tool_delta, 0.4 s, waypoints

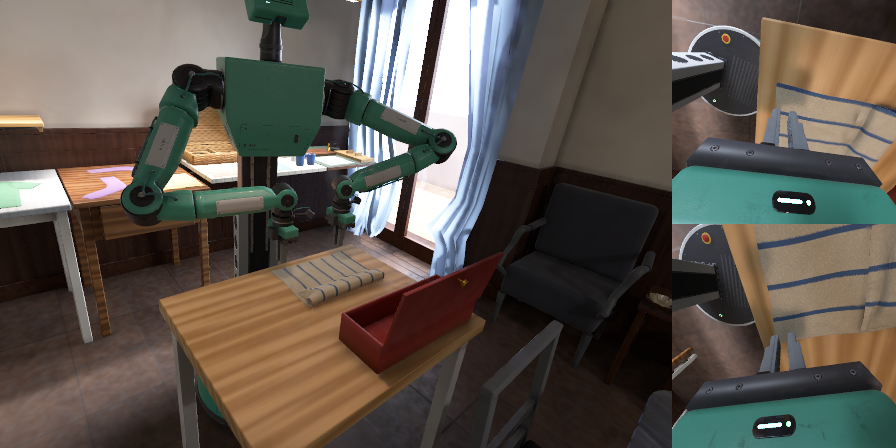R -124 553 1026, 0 100 0, 63 0 -78, 12. L 59 552 1180, 0 100 -1, 63 -1 -78, 12. Base. Camera 605, 4 38 93, 100 -9 0

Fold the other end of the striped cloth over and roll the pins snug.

R498501525500500500512 L500505526500500500512 B500500500
